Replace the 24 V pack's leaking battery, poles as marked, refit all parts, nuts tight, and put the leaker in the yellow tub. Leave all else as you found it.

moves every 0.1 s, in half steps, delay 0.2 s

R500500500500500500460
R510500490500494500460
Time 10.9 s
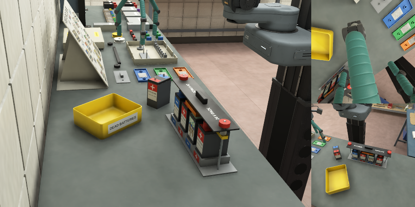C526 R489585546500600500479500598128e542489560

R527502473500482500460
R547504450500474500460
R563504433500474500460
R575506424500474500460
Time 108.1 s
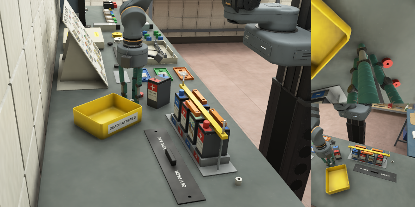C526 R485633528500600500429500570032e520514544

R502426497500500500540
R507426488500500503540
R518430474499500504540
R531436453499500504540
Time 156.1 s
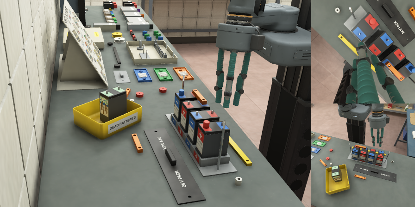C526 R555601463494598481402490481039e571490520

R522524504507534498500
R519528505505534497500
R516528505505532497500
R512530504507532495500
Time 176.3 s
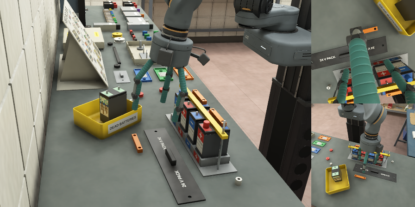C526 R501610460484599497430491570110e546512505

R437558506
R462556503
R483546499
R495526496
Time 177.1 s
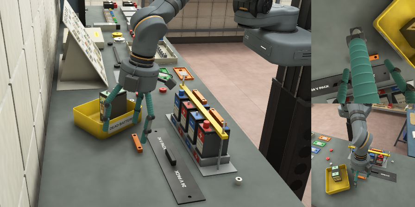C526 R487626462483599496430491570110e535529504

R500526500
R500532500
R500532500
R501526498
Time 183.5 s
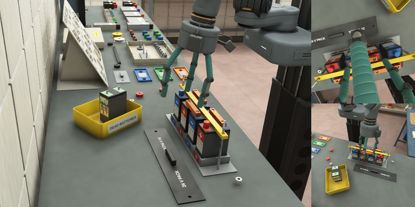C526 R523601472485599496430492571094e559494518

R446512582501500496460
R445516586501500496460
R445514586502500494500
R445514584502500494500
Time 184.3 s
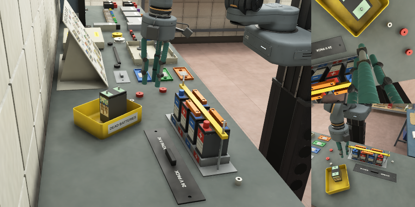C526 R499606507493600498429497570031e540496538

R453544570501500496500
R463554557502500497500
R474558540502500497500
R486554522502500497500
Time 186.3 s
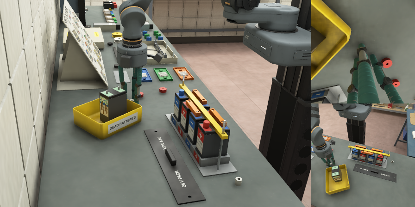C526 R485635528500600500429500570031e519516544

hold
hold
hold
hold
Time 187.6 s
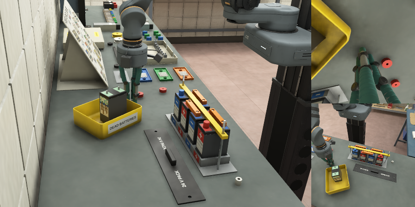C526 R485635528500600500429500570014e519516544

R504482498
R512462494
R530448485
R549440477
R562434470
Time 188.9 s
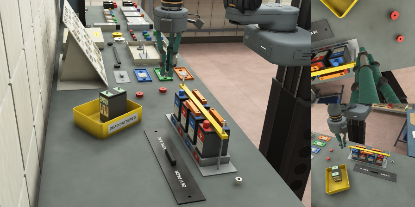C526 R518598513499600500429499570014e553487543

R538484481
R521508489
R511520493
R502516497
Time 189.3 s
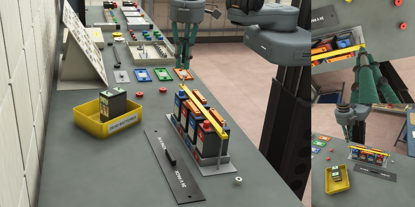C526 R526594509500600500429500570014e560485542

hold
hold
hold
hold
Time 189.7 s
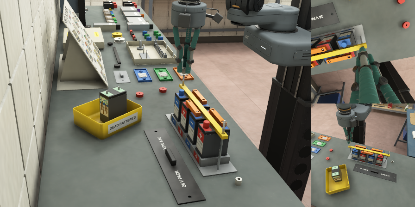C526 R527596508500600500429500570014e559485541

R500502500
R500504500
R502504501
hold
R500502500
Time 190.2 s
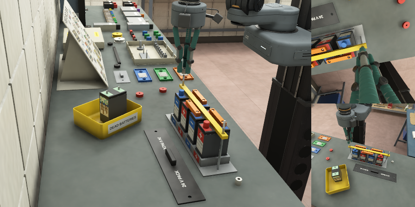C526 R527596508500600500429500570014e559485541

R500504500
R500508500
R500508500
R500508500
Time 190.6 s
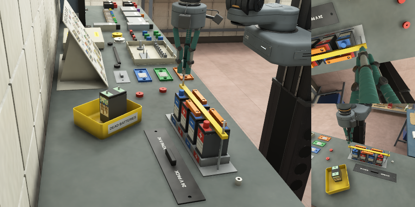C526 R527597509500600500429500570014e558486541

R500508500
hold
hold
hold
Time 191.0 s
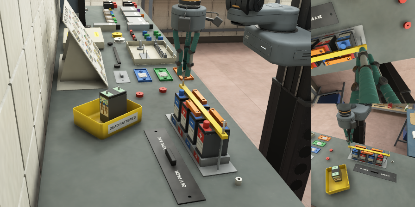C526 R527599508500600500429500570014e558486540

R499510502
R499518502
R500522500
R500522500
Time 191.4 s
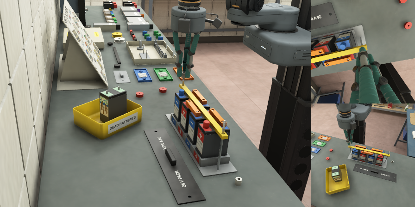C526 R527601509500600500429500570014e557487539

hold
R500504500
hold
hold
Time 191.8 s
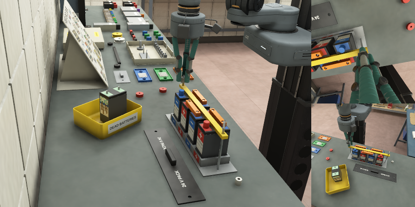C526 R527604509500600500429500570014e555488538

R500506500
R500512500
R500514500
R500512500500500500518
R500508500
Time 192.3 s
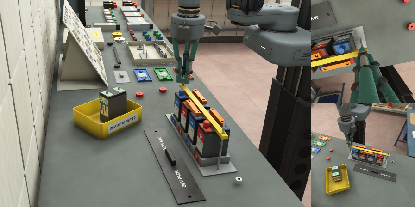C526 R527606509500600500429500570014e554488537

hold
hold
hold
hold
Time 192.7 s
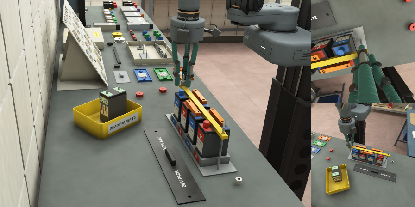C526 R527607509500600500429500570032e554489536

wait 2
R502476497
R503452492
R507440478
R514442460
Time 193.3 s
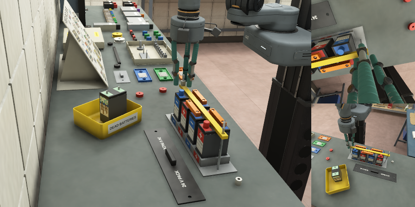C526 R527604508500600500429500570032e556487538

R521446435
R528454415
R534464402
R536476399
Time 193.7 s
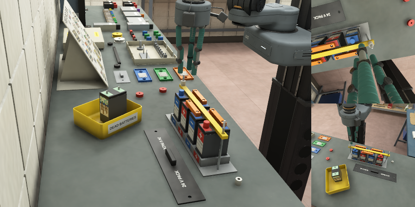C526 R531591498500600500429500570032e562486535

R535484398
R535488398
R535490398
R535492398
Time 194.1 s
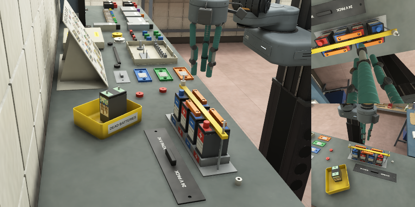C526 R539586476500600501429500570032e566489520

R534500395
R535508398
R533522399
R531536402
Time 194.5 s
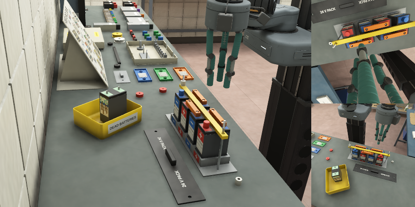C526 R547585453501600501429500570032e569498503

R528554413
R525568423
R518584438
R513596451
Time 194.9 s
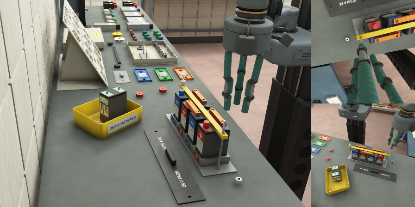C526 R554594433501600502429499570032e572513486

R508602468
R503600480
R500582490
R498560496
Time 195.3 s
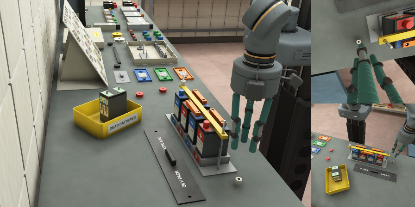C526 R558615424501600502429499570032e573528477

R497530498
R498508499
hold
hold
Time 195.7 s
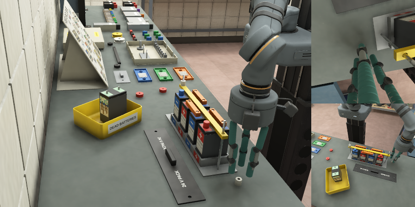C526 R558626423500600501429500570032e573532476

R500520500
R500540500
R498542499
R498532499
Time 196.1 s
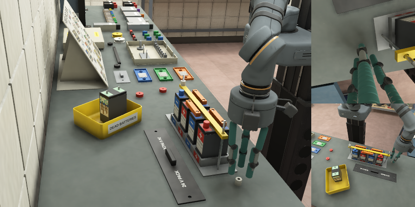C526 R558629424500600501429500570032e572534476

R500518500
hold
hold
R500500500500500500477
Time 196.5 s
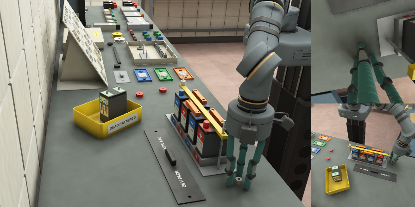C526 R558635423500600500429500570032e572537475

hold
hold
hold
hold
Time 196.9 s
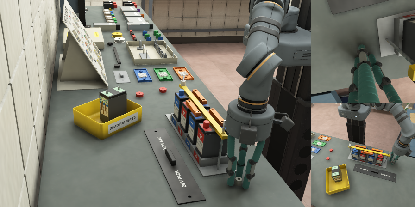C526 R558635423500600500429500570018e572537475

hold
hold
R500498500500500500495
hold
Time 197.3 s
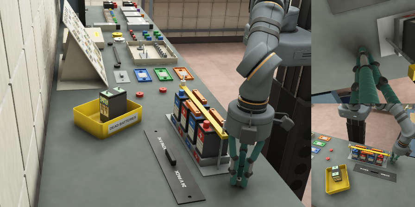C526 R558635423500600500429500570014e572537475

R500500500
hold
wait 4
R500480500
R500456500
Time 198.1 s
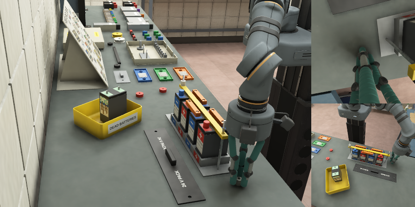C526 R558635423500600500429500570014e572537475

R498432503
R496414505
R494406508
R491406511
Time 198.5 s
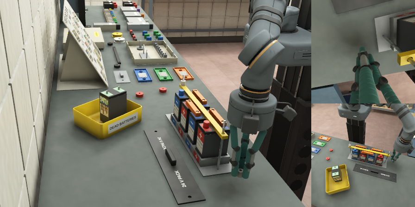C526 R557624423500600500429500570014e573528477

R486412517
R482420526
R474436536
R469452539
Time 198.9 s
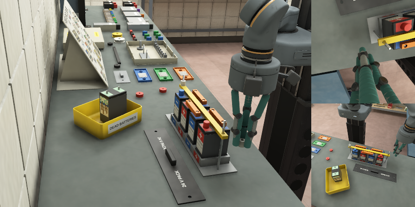C526 R555603426500600500429500570014e572517483

R470470538
R475484531
R484502520
R493514509
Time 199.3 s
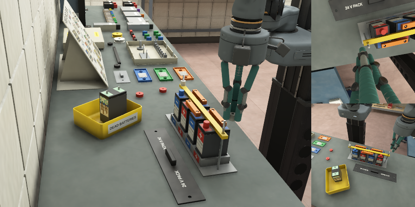C526 R548594434500600500429500570014e569511489

R498514503
hold
hold
hold
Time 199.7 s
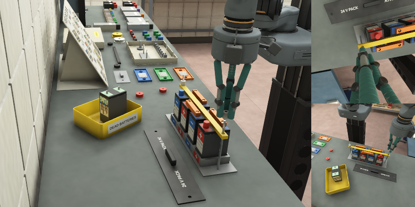C526 R547596436500600501429500570014e568511490

hold
R498504499
hold
R500504500
R500504500
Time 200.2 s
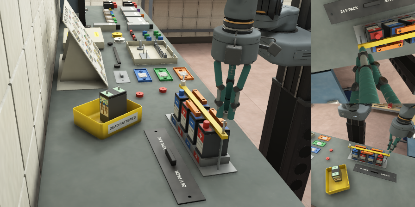C526 R547596436500600501429500570014e568511490

R501504498
R501506498
R500508500
R502508501
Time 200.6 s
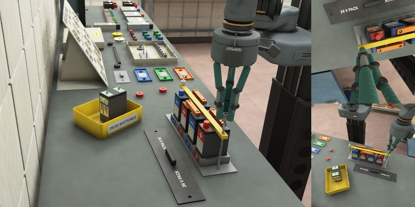C526 R547597436500600500429500570014e568511489

R500508500
hold
hold
hold
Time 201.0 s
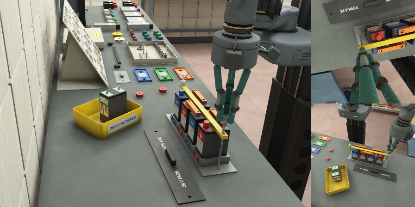C526 R547599436500600501429500570014e567512489

R500510503
R502518501
R500522500
R498522499
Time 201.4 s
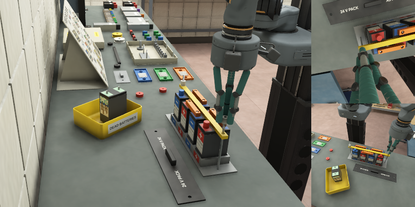C526 R547600436500600500429500570014e567512489

R500514500
hold
hold
hold
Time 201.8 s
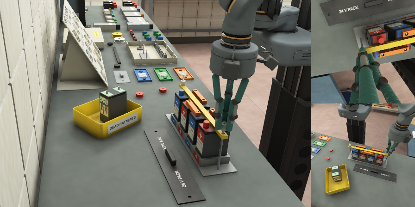C526 R547604436500600500429500570014e567513489

R500506500
R500512500
R500514500
R500514500500500500518
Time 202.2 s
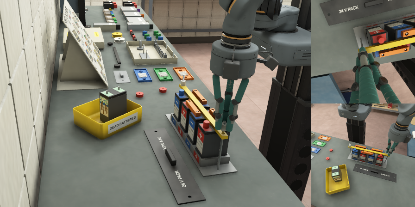C526 R547605436500600500429500570014e567513488

hold
hold
hold
hold
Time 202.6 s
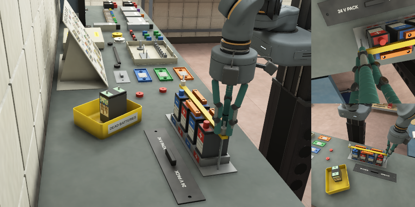C526 R547607436500600501429500570023e567514488

hold
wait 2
R498476499
R497452500500500500510
R489440504
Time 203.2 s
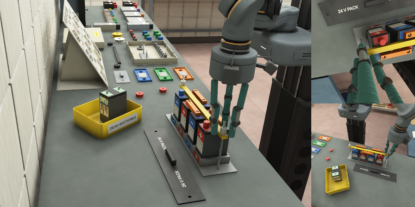C526 R547606436500600501429500570032e567513488

R479444507
R467464512
R458490515
R442520518
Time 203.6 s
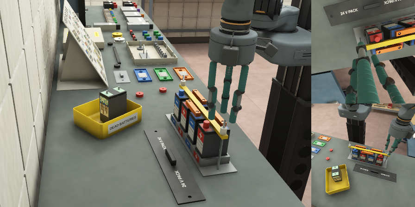C526 R544594437500600500429500570042e566511491

R433546521
R427566524
R427576524
R440586519
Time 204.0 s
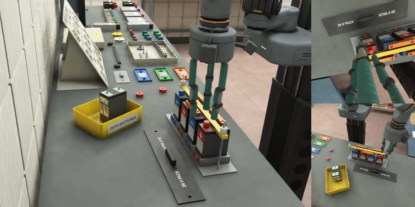C526 R531600441501600501429500570042e556517492

R453588514
R474576507
R488556503
R497530500
